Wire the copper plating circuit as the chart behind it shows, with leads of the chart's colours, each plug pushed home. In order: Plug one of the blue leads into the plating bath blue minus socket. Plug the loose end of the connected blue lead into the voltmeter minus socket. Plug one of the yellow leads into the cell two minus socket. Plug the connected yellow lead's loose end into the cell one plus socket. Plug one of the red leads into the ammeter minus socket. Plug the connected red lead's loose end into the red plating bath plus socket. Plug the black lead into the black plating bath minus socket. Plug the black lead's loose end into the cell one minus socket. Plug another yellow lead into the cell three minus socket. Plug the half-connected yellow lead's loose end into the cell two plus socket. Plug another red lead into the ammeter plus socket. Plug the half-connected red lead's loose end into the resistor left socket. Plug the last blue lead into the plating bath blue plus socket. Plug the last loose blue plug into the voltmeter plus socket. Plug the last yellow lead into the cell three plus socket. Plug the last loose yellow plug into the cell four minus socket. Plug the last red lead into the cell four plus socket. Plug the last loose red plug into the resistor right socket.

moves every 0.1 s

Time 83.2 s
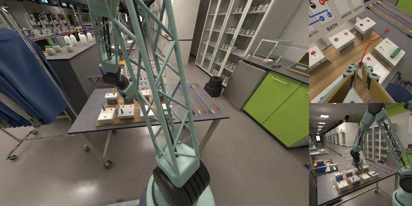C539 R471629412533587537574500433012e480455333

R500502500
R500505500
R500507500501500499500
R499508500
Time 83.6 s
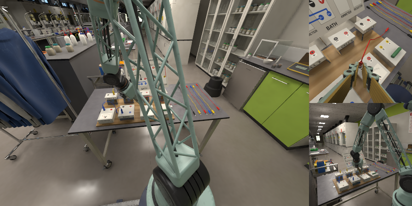C539 R471631412534586537574500433012e479456334

R499509500
R500509500
R500509500
R500509500
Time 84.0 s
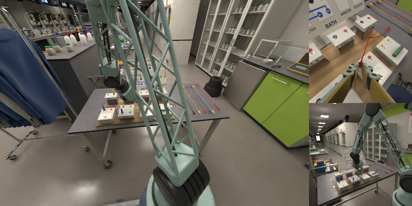C539 R471635412534586538574500433012e476458337

R500510500
R500509500
R500510500
R501510500
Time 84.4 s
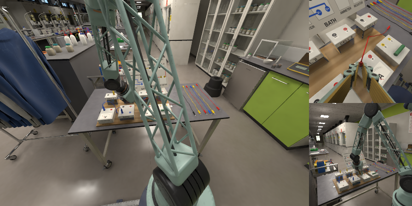C539 R471637412535585539574500433013e474459339

hold
hold
R500504500
R500500500498500501513
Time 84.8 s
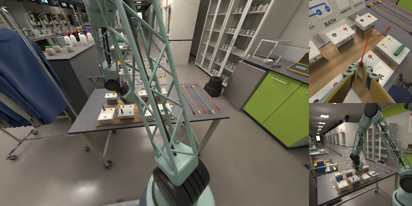C539 R471637412535585539574500433012e474459339

hold
hold
hold
hold
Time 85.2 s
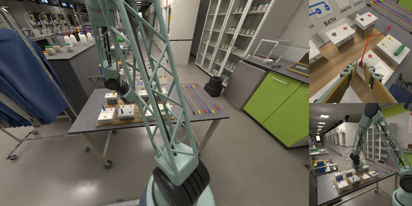C539 R471637412535586538574499433026e475459339

R500498500
R499496499
R497491497500499500500
R496487495499498500500
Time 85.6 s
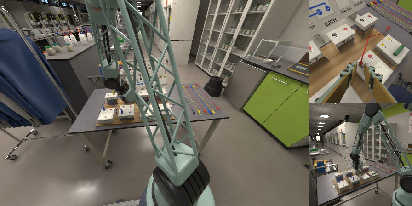C539 R471636412534586538575499433026e476458337

R495480494496495501500
R494475494494492501500
R495471494492489501500
R496472495490488502500
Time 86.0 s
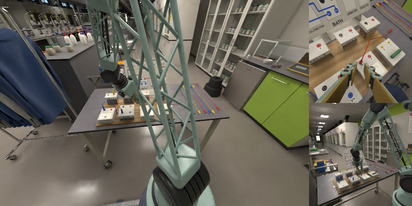C539 R468625409529589535582496443026e484452327

R498473497489487502500
R498475498490486503500
R499476499490486503500
R500477499490486503500
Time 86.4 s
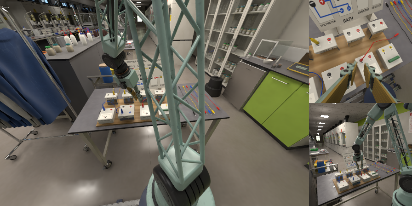C539 R467614408520594526592492461026e495447319

R501479500490485503500
R505481501490485503500
R508482503490485504500
R510484504490484504500
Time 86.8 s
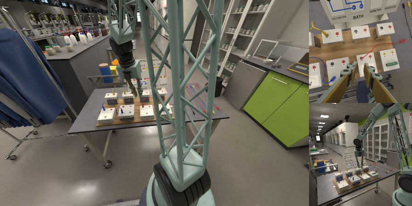C539 R469605408510598516598492484026e502446316

R515488507490483503500
R520492509490482503500
R525494511490481503500
R531495512489478502500
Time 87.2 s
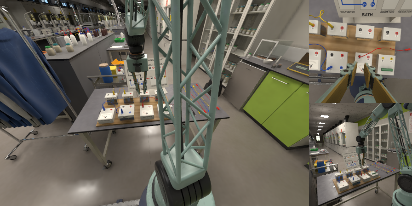C539 R476601411503600504600497507026e507446320

R536499515488476500500
R540500518489474498500
R542500518490473497500
R544500518491472495500
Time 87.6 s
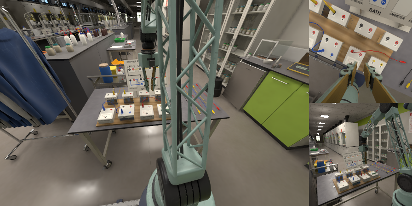C539 R493600419503599487588503547026e511450334

R542501518492473494500
R534501514495478493500
R524501510498485494500
R513500505499492495500
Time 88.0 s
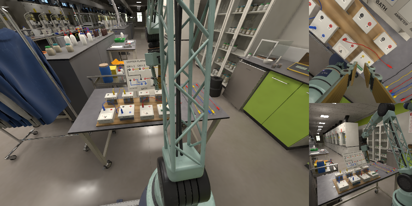C539 R508600425513597481570505572026e512454343

hold
hold
hold
R506501503500497498500
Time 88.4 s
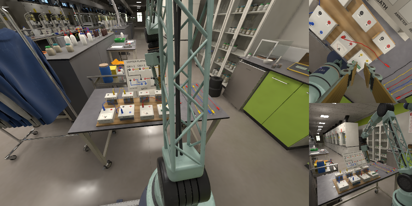C539 R509600425516597481568503573026e511454343

R515500506499493498500
R528500511497487496500
R539500515496481493500
R548501519496477490500
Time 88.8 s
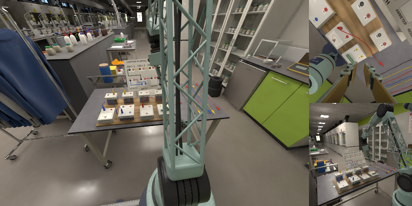C539 R517600429522596481557503582026e513455347

R555502521497474488500
R554508521498472487500
R548518519499471486500
R540531516500470486500
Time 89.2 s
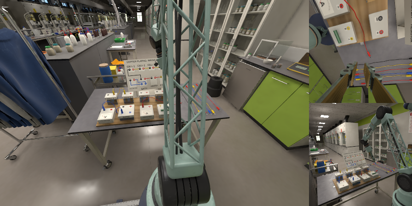C539 R539602437541590488523502597026e514458352

R533541513502471486500
R525546511503474487500
R518545508504477489500
R513544506504481492500
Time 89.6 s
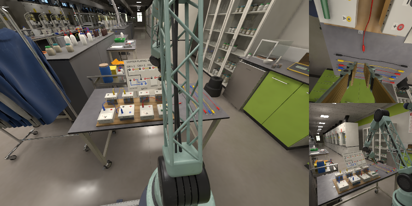C539 R554622443559580511481501598026e513462360

R509544504503485495500
R505541503502490497500
R502534501501495499500
R500524500501498500500
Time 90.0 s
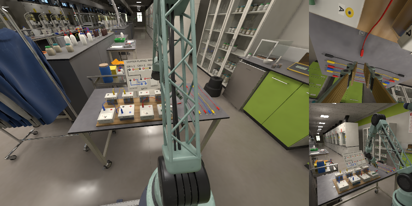C539 R557639445561576522467500594026e512470372

R500516500
R499509499
hold
hold
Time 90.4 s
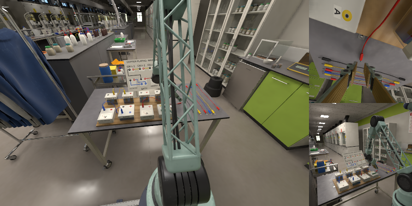C539 R557643444561576522466499594026e511472375

hold
hold
R500503501
R501507501
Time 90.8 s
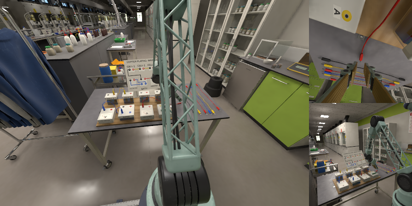C539 R556644445560577522466499594026e511472375

R501514500
R501517499499501500500
R500517500
R500514500
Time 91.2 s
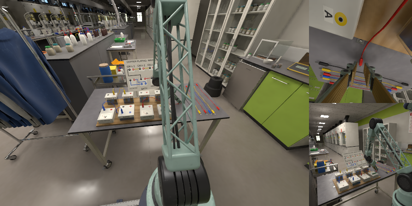C539 R557651445561577521467500594026e511477381

R500510500
R500506500
R500502500
hold
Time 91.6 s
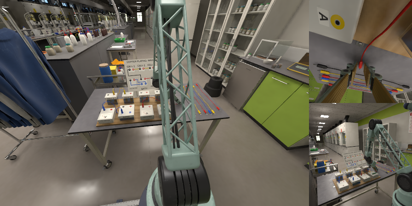C539 R557653445561577521467500594026e510479383

hold
R500500500500500500474
hold
hold
hold
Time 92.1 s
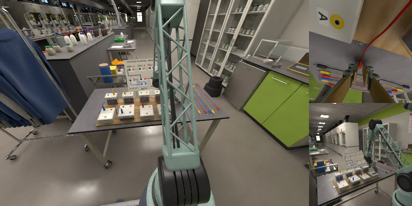C539 R557653445561577521467500594016e510479383

hold
hold
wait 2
R499495499
R498490499
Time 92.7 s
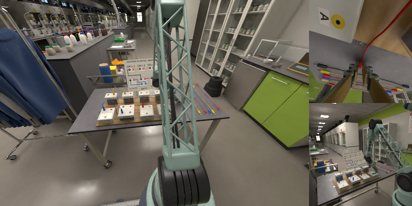C539 R557652444561577521467500594012e510478383

R495481498500500501500
R493474497499500502500
R487466490498501504500
R482463484496502507500
